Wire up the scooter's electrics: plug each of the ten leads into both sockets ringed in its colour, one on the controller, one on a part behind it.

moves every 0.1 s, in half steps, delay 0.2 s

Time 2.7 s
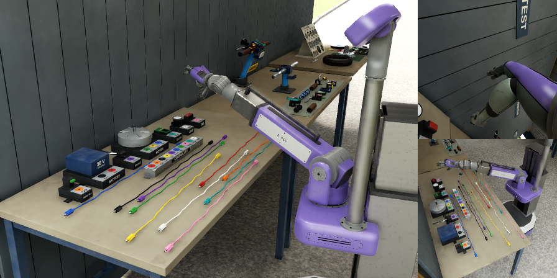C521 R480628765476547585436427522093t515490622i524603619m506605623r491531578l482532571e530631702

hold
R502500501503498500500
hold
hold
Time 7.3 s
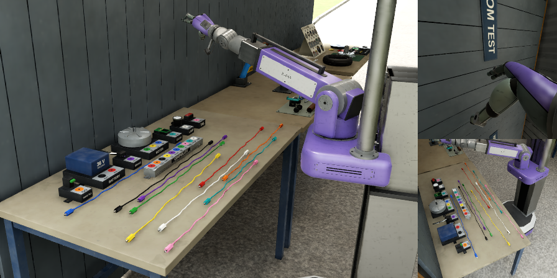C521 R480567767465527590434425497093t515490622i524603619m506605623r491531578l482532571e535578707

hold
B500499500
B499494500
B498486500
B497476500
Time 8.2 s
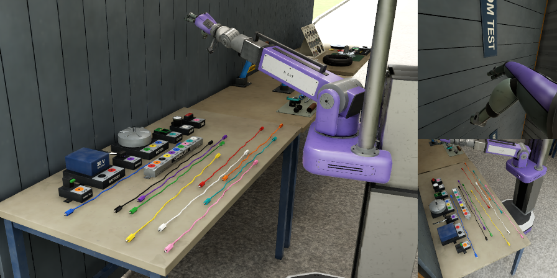C521 R484567775465527590434425497093t515490622i524603619m506605623r491531578l482532571e539578715

B491438500
B491434500
B491433501
B490430501
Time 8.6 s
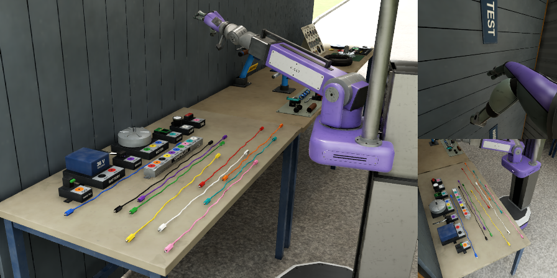C521 R494567796465527590434425497093t515490622i524603619m506605623r491531578l482532571e550578737

B490431500
B491434500
B491437500
B492441500
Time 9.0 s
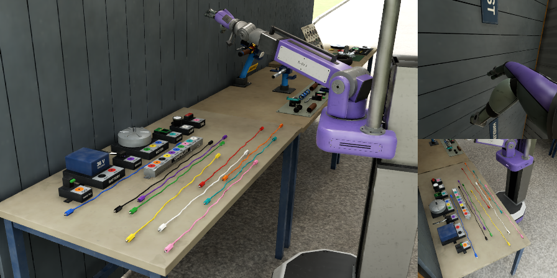C521 R507567824465527590434425497093t515490622i524603619m506605623r491531578l482532571e562578764

B493447500
B494455500
B494462500
B495470500
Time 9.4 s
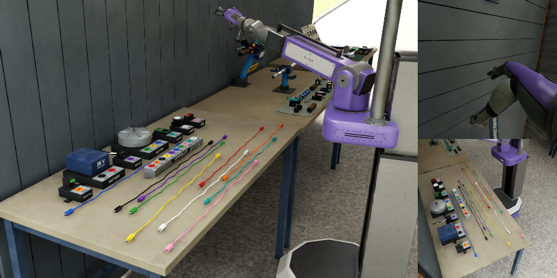C521 R517567847465527590434425497093t515490622i524603619m506605623r491531578l482532571e572578787

B497480500
B499491500
hold
hold
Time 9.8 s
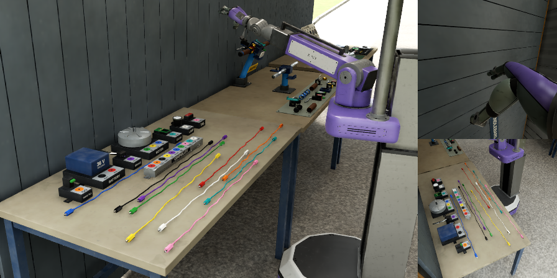C521 R523567859465527590434425497093t515490622i524603619m506605623r491531578l482532571e578578799

hold
hold
R498504499498500499500
R495512496498500496500
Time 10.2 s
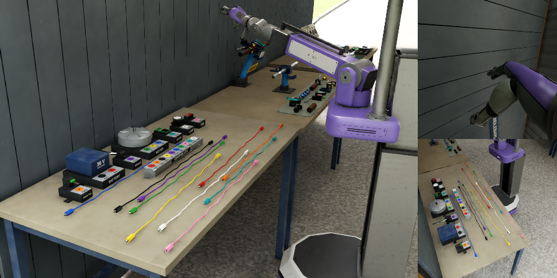C521 R523567859465527590434425497093t515490622i524603619m506605623r491531578l482532571e578578799

R491524495495500494500
R485536493493500490500
R477550490489500484500
R472566484486500479500
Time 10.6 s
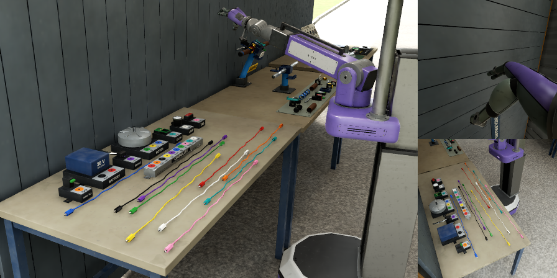C521 R522570859466529589432427498093t515490622i524603619m506605623r491531578l482532571e577579799

R467582474484498475500
R460596467482494471500
R457608454478490466500
R455616443478488463500
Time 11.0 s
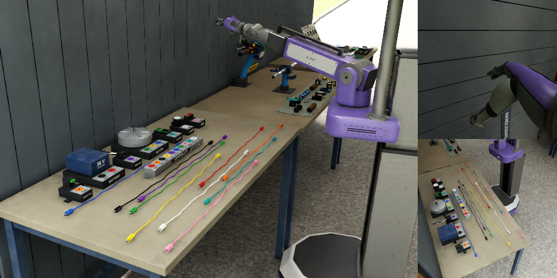C521 R516584855471541586422437504093t515490622i524603619m506605623r491531578l482532571e573583797

R457618434476484462500
R460618427478480460500
R465612418479476461500
R468610410478472463500
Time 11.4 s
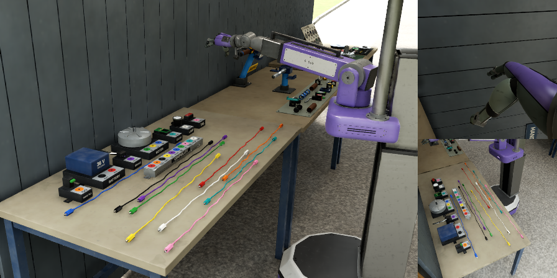C521 R507608844478560577408460504093t515490622i524603619m506605623r491531578l482532571e565590791

R473604404478468463500
R475602398478466463500
R482594393478462466500
R487592386479460469500
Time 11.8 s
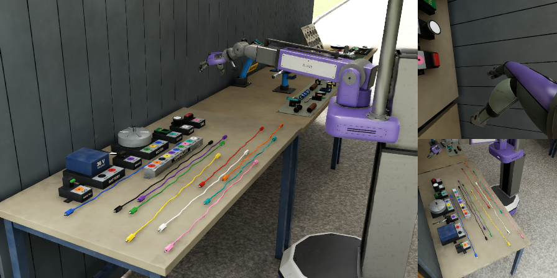C521 R501633825483575564401487489093t515490622i524603619m506605623r491531578l482532571e558598785

R493586381480456470500
R497580379479454471500
R503572378477452475500
R507564379477452477500
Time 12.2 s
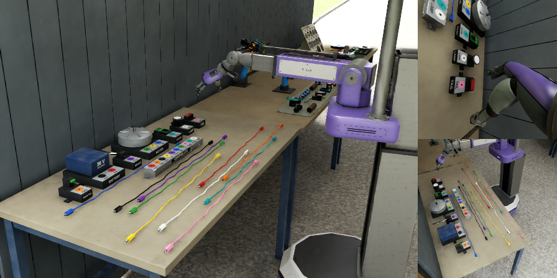C521 R498653800486586550408508462093t515490622i524603619m506605623r491531578l482532571e552606777

R512554386479454481500
R512544399481458485500
R514534413481462488500
R513526427485468491500
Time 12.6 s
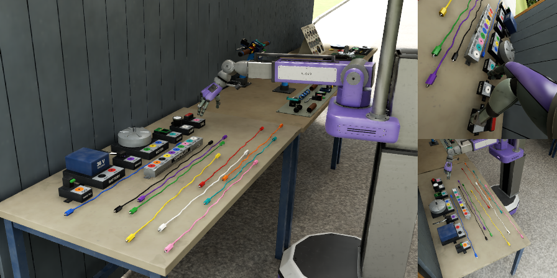C521 R500667775488594533428514432093t515490622i524603619m506605623r491531578l482532571e546614770

R513520444486476495500
R510518457488482496500
R508518476492488497500
R504518488497494498500
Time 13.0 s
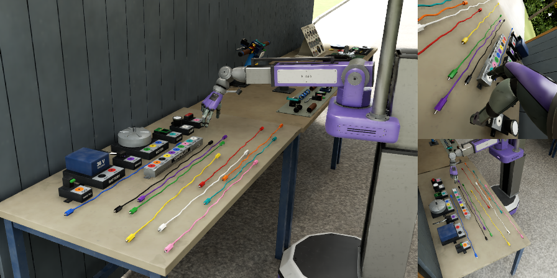C521 R503674758488597520448511415093t515490622i524603619m506605623r491531578l482532571e544619764

R502516497
R501510498
R502504501
hold
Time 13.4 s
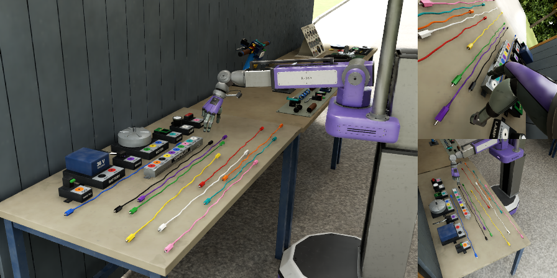C521 R504678754489598516453509412093t515490622i524603619m506605623r491531578l482532571e543622763

hold
hold
R503512500499498502500
R503526500
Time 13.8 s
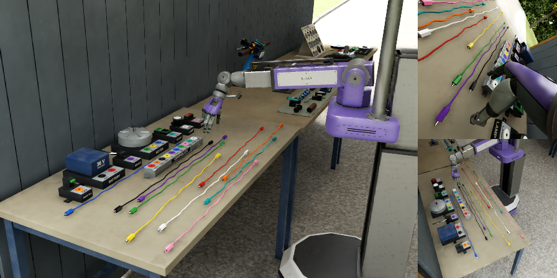C521 R504679754489598516453509412093t515490622i524603619m506605623r491531578l482532571e543623763

R506534499
R508536496
R508538496
R504538498
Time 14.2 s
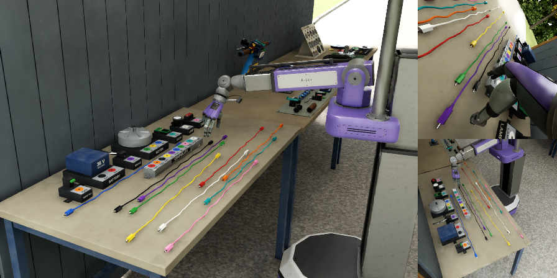C521 R504685754488598515454508412093t515490622i524603619m506605623r491531578l482532571e543627764

R503536500
R503532500
R503528500
R500522500
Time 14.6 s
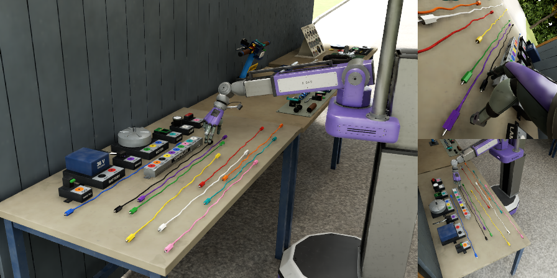C521 R505693753488598515454508412093t515490622i524603619m506605623r491531578l482532571e543634763

R502516501
R502516501
hold
hold
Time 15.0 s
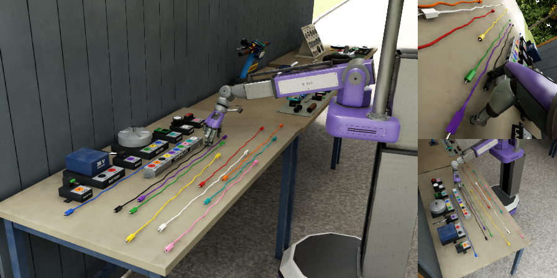C521 R505696753487598514454506412093t515490622i524603619m505605622r491531578l482532571e544638764

R499514502m502500501
hold
R499512502
R500504503m502501501
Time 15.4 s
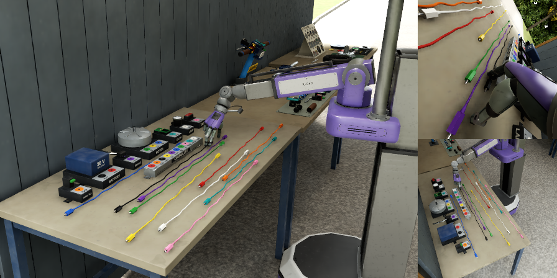C521 R505696753486598513453505412093t515490622i524603619m505605622r491531578l482532571e544638764

R504496505
R506492512m502500501
R511492519
R515492524
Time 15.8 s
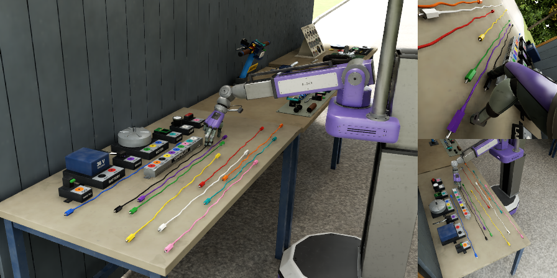C521 R505695754487598514454506412093t515490622i524603619m507607623r491531578l482532571e544638764

R518492529
R522494537m500498500
R526498545i499501500
R528500549
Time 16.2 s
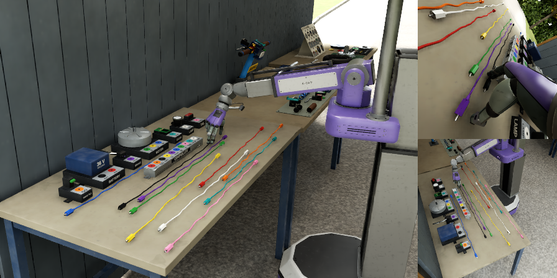C521 R508694759488598515454508412093t515490622i524603619m507606623r491531578l482532571e546636767

R526498548
R520492536m500499500
R513482523
R505466506
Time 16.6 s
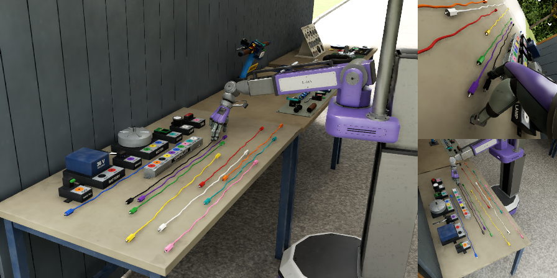C521 R513694769488598515454508412093t515490622i524603619m507605623r491531578l482532571e550636775

R501450498m500499500
R500438497
R500436500m499500500
R500458500
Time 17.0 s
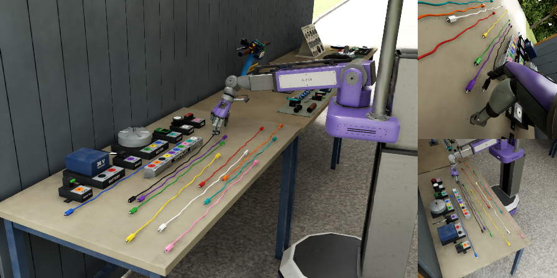C521 R514686770488598516454508412093t515490622i524603619m507605623r491531578l482532571e551631777

Ri500501500
hold
Ri501500500
R503498500
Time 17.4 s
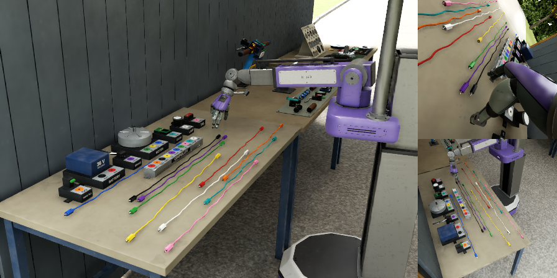C521 R514679770488598516454508412093t515490622i523604619m506605623r491531578l482532571e551623777

R503492500
R502484501
R498472499
R491462495
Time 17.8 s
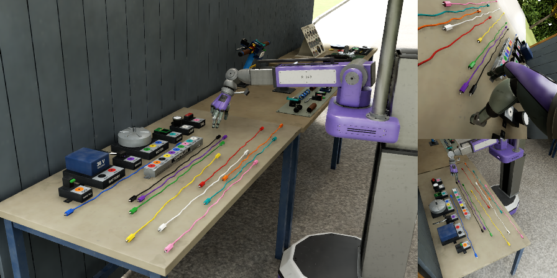C521 R514678770488598515454508412093t515490622i524604619m506605623r491531578l482532571e551623777

R465464483
R436472468
R407488454
R389500445
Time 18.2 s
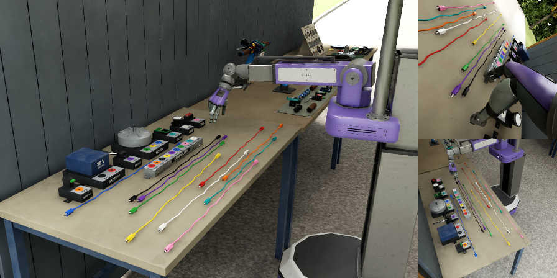C521 R509672768488598516454508412093t515490622i524604619m506605623r491531578l482532571e549618776

R380508440
R381510439
R390512443
R401514449499500502500
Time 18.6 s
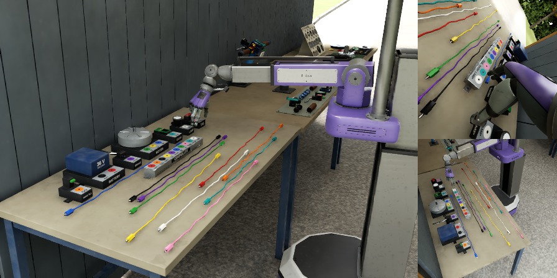C521 R486672756489598516454509412093t515490622i524604619m506605623r491531578l482532571e528617767

R430516466
R462518481
R488516493
R498512499
